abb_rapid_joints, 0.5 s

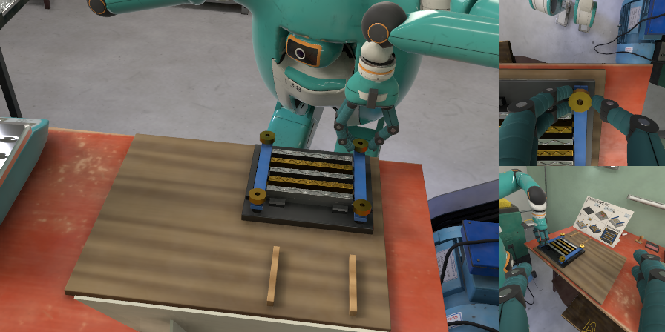R joints 21 66 95 144 -45 86 -88, 248 -266 317, 63 71 -32, 78 -58 23, 126, tips 0 -75 146, 12 74 147, -12 74 147. L joints 118 75 -72 143 -76 86 -163, 329 150 67, -1 0 -100, -21 98 0, 23, tips 0 20 145, 12 -20 147, -12 -20 146. Torso joints 349. Base. Camera 1238 272 725, -73 -27 -63, -38 93 3
T_ROB_R: MoveAbsJ [21.1,65.9,94.7,143.6,-44.8,85.7,-88.1], vmax, fine, tool0;
T_ROB_R: g_MoveTo 126.1;
T_ROB_R: Set_thumb [0.0,-74.9,145.6];
T_ROB_R: Set_index [11.5,73.6,146.7];
T_ROB_R: Set_middle [-11.5,73.6,146.7];
T_ROB_L: MoveAbsJ [118.1,74.8,-71.7,142.6,-76.4,85.7,-162.9], vmax, fine, tool0;
T_ROB_L: g_MoveTo 23.1;
T_ROB_L: Set_thumb [0.0,20.2,145.0];
T_ROB_L: Set_index [11.5,-19.8,146.7];
T_ROB_L: Set_middle [-11.5,-20.1,146.3];
Set_torso [349.0];
Set_base [0.0,0.0,0.0];

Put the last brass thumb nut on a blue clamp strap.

T_ROB_L: MoveAbsJ [122.6,75.2,-75.3,142.8,-75.0,83.8,-105.7], vmax, fine, tool0;
T_ROB_L: g_MoveTo 35.0;
T_ROB_L: Set_thumb [0.0,26.4,145.0];
T_ROB_L: Set_index [11.5,-25.2,146.7];
T_ROB_L: Set_middle [-11.5,-25.2,146.4];
Set_base [-0.1,0.1,0.0];
